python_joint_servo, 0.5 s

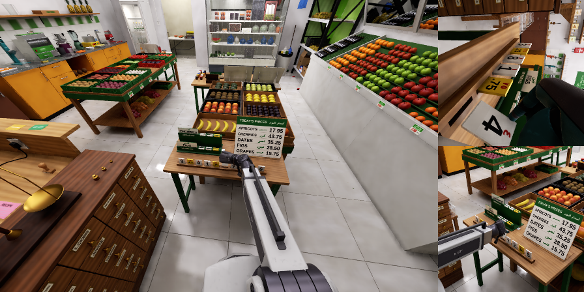R joints -4 76 52 57 -37 -132, 716 139 86, 75 -5 -66, 9 100 2, 20, tips 15 18 123, 15 72 123, 7 33 71, -8 28 65, -17 31 58. Torso joints 653. Base. Camera 37 173 838, 73 1 -68, 2 -100 0
arm.servo_j([-0.072, 1.332, 0.052, 0.989, -0.653, -2.308])
arm.gripper.move(0.020)
arm.move_thumb(0.015, 0.018, 0.123)
arm.move_index(0.015, 0.072, 0.123)
arm.move_middle(0.007, 0.033, 0.071)
arm.move_ring(-0.008, 0.028, 0.065)
arm.move_little(-0.017, 0.031, 0.058)
torso.move(0.653)
base.move(0.000, 0.000, 0.000)

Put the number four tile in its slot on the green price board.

arm.servo_j([-0.085, 1.319, 0.044, 1.020, -0.594, -2.363])
arm.gripper.move(0.004)
arm.move_thumb(0.016, 0.028, 0.121)
arm.move_index(0.016, 0.062, 0.122)
arm.move_middle(0.007, 0.032, 0.072)
arm.move_ring(-0.008, 0.028, 0.064)
arm.move_little(-0.016, 0.031, 0.059)
